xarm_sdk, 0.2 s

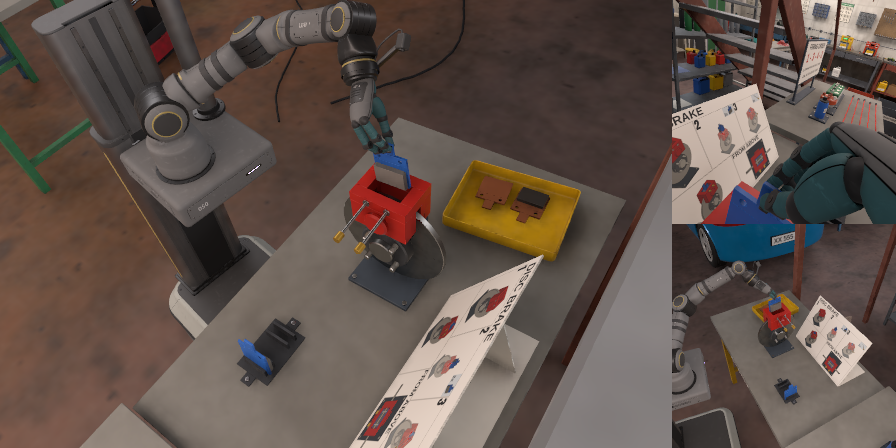R 592 168 368, 54 10 -83, 28 -96 7, 0, tips 13 32 105, 17 46 105, 4 44 105. Base. Camera 1064 -311 993, -51 37 -77, 69 71 -12
arm.set_servo_cartesian([591.8, 167.5, 367.6, 175.4, -33.2, 18.6])
arm.set_gripper_position(0)
arm.move_thumb(13.4, 32.2, 104.9)
arm.move_index(17.2, 45.7, 105.3)
arm.move_middle(3.7, 43.9, 105.0)
base.move(0.0, 0.0, 0.0)

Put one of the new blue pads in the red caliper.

arm.set_servo_cartesian([587.4, 169.3, 360.0, 176.5, -32.7, 17.9])
arm.move_thumb(13.6, 45.3, 100.6)
arm.move_index(17.0, 38.7, 102.5)
arm.move_middle(4.0, 37.9, 101.9)
base.move(-0.1, -0.2, 0.0)
